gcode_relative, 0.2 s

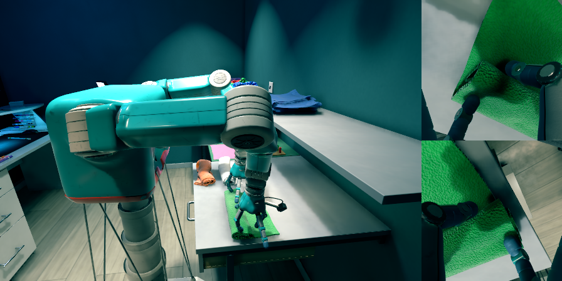R 409 -147 790, -10 0 -100, -95 -29 9, 42, tips 0 -27 123, 96 0 109, 0 28 123, -95 0 110. L 409 67 790, -9 0 -100, 96 -25 -9, 41, tips 0 27 123, 96 0 108, 0 -28 124, -96 0 108. Base. Camera 273 -728 1298, 3 94 -33, 100 -5 -3

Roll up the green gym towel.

T1 G91 G1 X1.2 Y0.2 Z0.4 A-0.1 B-2.0 C-0.1 S41.0
T2 G91 G1 X1.4 Y-0.8 Z0.2 A-0.2 B-2.6 C0.0 S40.7
